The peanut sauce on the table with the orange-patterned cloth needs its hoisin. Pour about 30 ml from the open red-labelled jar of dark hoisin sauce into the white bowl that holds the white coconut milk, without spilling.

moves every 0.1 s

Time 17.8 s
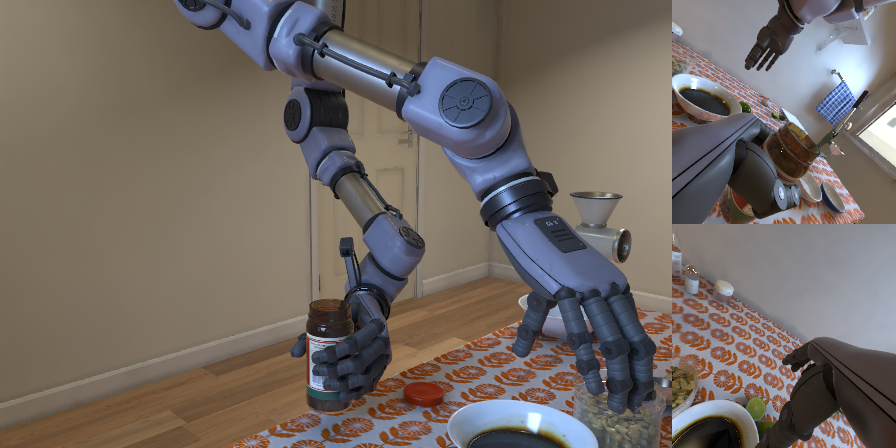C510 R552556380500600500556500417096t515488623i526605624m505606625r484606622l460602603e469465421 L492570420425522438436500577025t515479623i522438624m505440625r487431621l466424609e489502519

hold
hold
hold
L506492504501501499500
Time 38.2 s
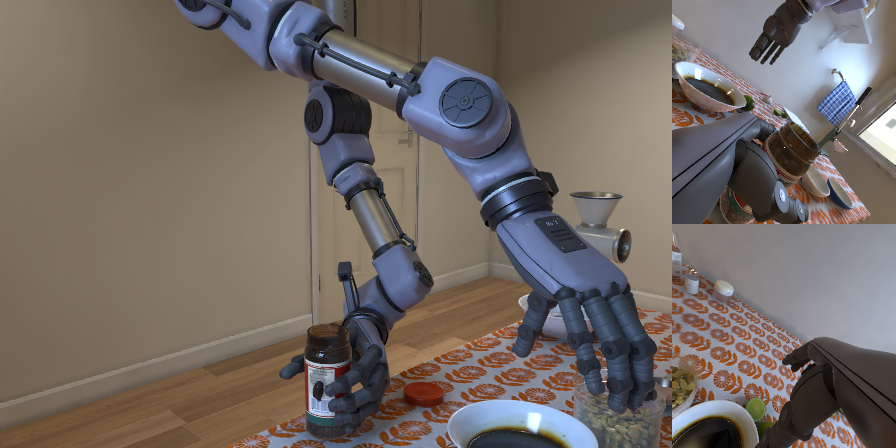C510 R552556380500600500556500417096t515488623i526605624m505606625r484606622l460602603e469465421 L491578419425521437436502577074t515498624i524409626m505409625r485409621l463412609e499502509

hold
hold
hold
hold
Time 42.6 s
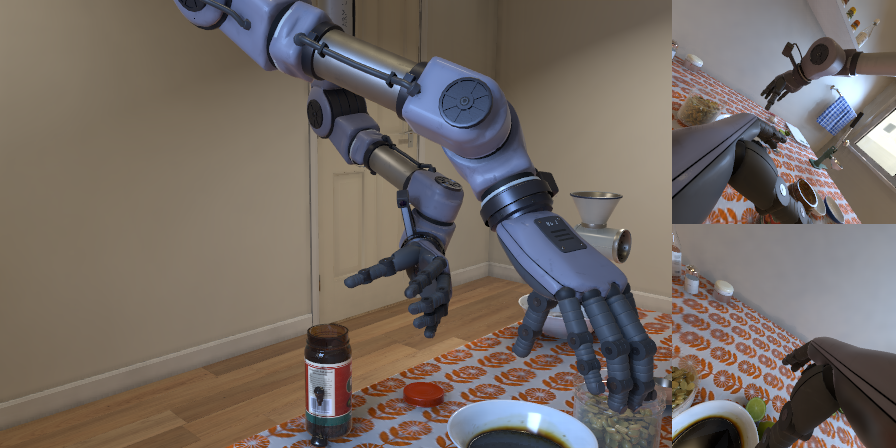C510 R552556379500600500556500417096t515488623i526605624m505606625r484606622l460602603e469465421 L513555438425521437436501577096t515510624i526398626m505396625r484396622l461400604e498500542

hold
hold
hold
hold
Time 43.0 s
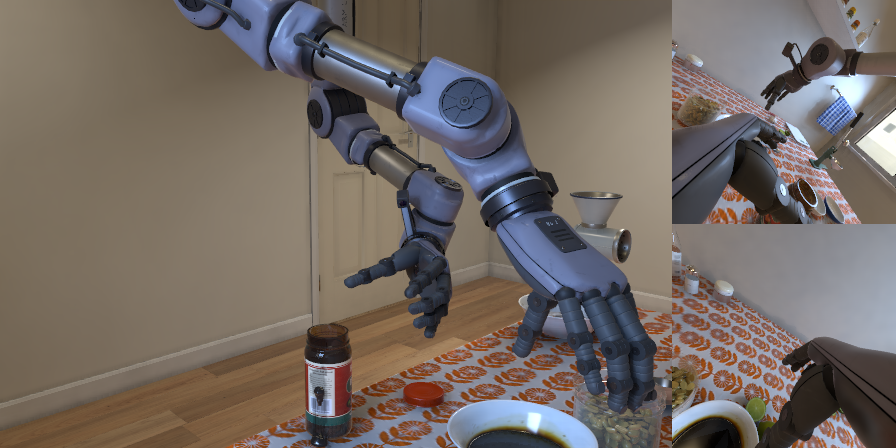C510 R552556379500600500556500417096t515488623i526605624m505606625r484606622l460602603e469465421 L513555438425521437436501577096t515510624i526398626m505396625r484396622l461400604e498500542

done
